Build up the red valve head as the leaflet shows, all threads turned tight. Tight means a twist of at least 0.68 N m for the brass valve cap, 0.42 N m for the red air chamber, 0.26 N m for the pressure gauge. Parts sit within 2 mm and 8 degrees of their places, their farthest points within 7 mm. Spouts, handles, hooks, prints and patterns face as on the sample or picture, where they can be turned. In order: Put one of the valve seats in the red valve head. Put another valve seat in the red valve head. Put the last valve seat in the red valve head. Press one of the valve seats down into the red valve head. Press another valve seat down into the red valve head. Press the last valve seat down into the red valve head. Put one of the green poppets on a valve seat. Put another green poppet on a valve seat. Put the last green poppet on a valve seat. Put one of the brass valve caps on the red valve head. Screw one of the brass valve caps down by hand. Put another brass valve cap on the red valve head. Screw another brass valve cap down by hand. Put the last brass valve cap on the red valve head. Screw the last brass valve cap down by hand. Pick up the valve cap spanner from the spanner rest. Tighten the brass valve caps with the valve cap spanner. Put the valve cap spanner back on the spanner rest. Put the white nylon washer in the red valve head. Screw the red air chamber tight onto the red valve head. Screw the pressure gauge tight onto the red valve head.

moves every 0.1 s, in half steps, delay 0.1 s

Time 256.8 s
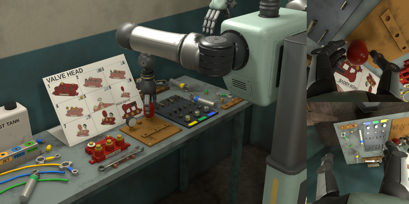C526 R567620689500600499423500436126t500425645i523574647m500574647r477574647e640540671 L483705654500600501492501400060t500540645i523462646m500462647r477462646e472600589

Lt500489500i500511500m500511500r500511500
L500498498t500488500i500512500m500512500r500512500
Lt500498500i500499500m500501500r500499500
Lt500488497i500502499m500507498r500502499
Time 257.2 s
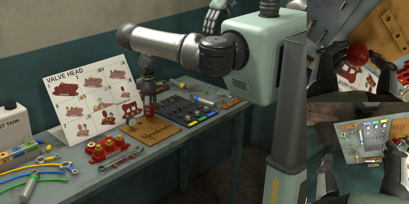C526 R567620689500600499423500436126t500425645i523574647m500574647r477574647e640540671 L483705654500600501492501400049t500533645i523471647m500467648r477472647e472600589

Lt500477492i500506497m500513496r500506497
Lt500473490i500511497m500517495r500511497
Lt500476491m500520495
Lt500473490i500513497m500526493r500514497
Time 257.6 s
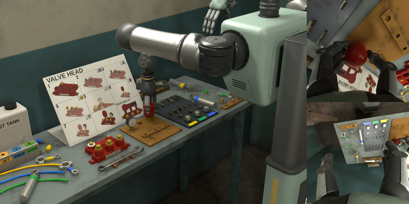C526 R566620689500600499423500436126t500425645i523574647m500574647r477574647e640540671 L482706654500600501492501400046t500529644i523473645m500465647r477474645e472600589

Lt500474491m500526494
L502494498r500513497
L502490498
L500482498
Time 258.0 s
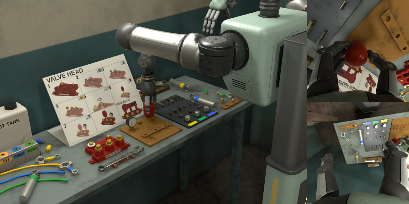C526 R566620689500600499423500436126t500425645i523574647m500574647r477574647e640540671 L483705654500600501492501400046t500529644i523475645m500466647r477475645e472600589

L500476498
L500464496
L499450492
L487430483e489456479
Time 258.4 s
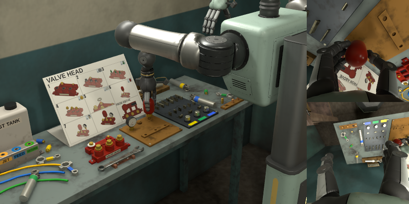C526 R566620689500600499423500436126t500425645i523574647m500574647r477574647e640540671 L482698654500600501492501400046t500529644i523475645m500466647r477475645e471596587

L474420468e479450461
L456434447e470458444
L441458430e465474434
L432484422e465490430
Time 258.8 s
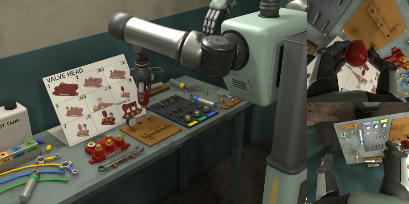C526 R567620689500600499423499436126t500425645i523574647m500574647r477574647e640540671 L472685642500600502492502400046t500529644i523475645m500466647r477475645e464587575

L430500423e467500428
L430508423500502500500e471504428
L430508421e475506428
L430506421e479506429
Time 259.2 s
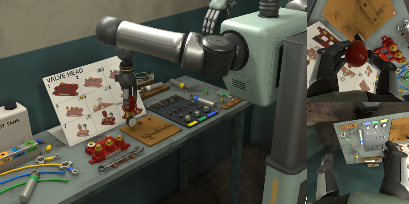C526 R566620689500600499423500436126t500425645i523574647m500574647r477574647e640540671 L457687625501600502491502400046t500529644i523475645m500466647r477475645e457587558

L434506422498500500500e486502439
L432506420e488506437
L430508421e489510435
L432506422e494504440
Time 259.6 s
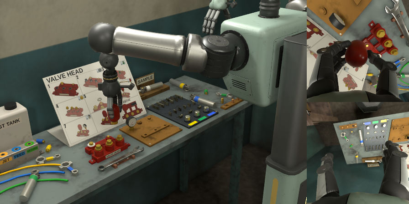C526 R566620689500600499423500436126t500425645i523574647m500574647r477574647e640540671 L444689610501600502491502400046t500529644i523475645m500466647r477475645e454589542

L434506420e496506446
L435506424e499506450
L439508426e499510460
L456512447e500508474
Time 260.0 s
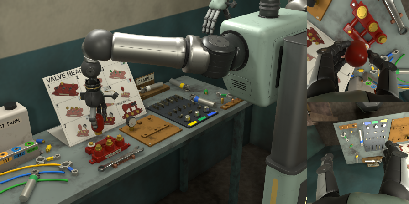C526 R566620689500600499423500436126t500425645i523574647m500574647r477574647e640540671 L429692593502600502491502400046t500529644i523475645m500466647r477475645e454590530

L476516470
L491510489
hold
hold
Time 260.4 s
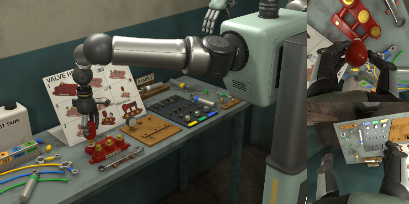C526 R566620689500600499423500436126t500425645i523574647m500574647r477574647e639540671 L426695589501600502491502400046t500530644i523475645m500466647r477475645e454591528

hold
hold
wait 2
L506494500
hold
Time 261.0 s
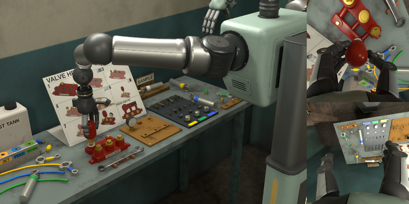C526 R566620689500600499423500436126t500425645i523574647m500574647r477574647e639540671 L426695589501600502491502400046t500530644i523475645m500466647r477475645e454591528

hold
L502496500
hold
L502500500
L502506498502500500500
